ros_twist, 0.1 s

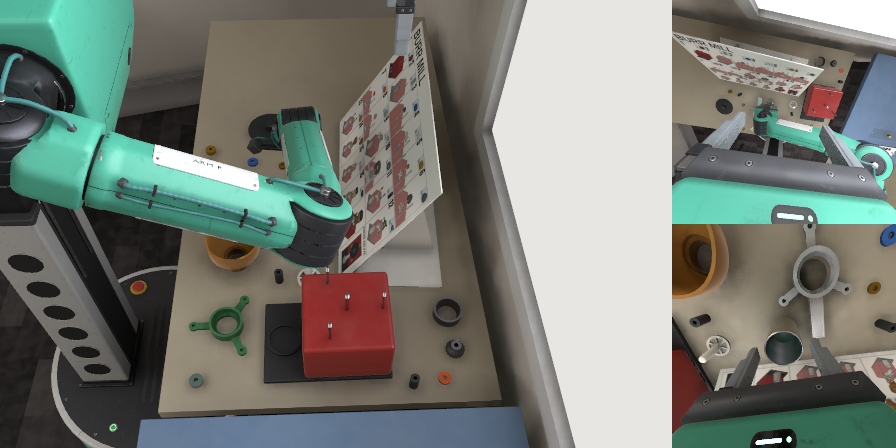R 418 77 832, 0 0 -100, 0 100 0, 74. L 578 16 1310, 0 0 -100, 0 -100 0, 110. Base. Camera 457 -802 1887, 2 61 -79, 100 -3 0

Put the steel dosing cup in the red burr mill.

right_twist: {linear: {x: -0.002, y: 0.003, z: -0.061}, angular: {x: 0.00, y: 0.00, z: 0.00}}
right_gripper: {position: 0.074}
left_twist: {linear: {x: 0.000, y: 0.000, z: 0.000}, angular: {x: 0.00, y: 0.00, z: 0.00}}
left_gripper: {position: 0.110}
cmd_vel: {linear: {x: 0.000, y: 0.000}, angular: {z: 0.00}}
